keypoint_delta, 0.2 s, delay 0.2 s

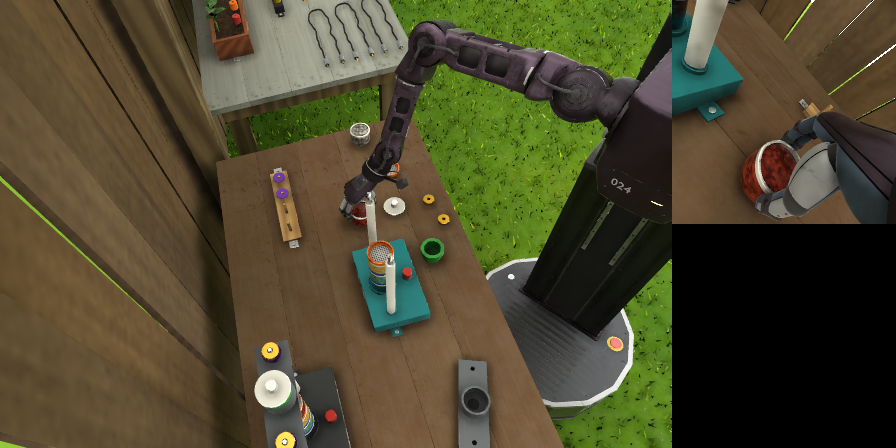R -46 1062 734, 0 100 0, -91 0 -42, 54, tips 12 6 104, 20 73 105, 5 72 105, -8 34 55, -18 33 50. Base. Camera 1099, -9 83 55, 99 10 0

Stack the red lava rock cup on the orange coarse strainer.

R499487498485501494516501508t501513499i499493500m500493499r500500497l501500497
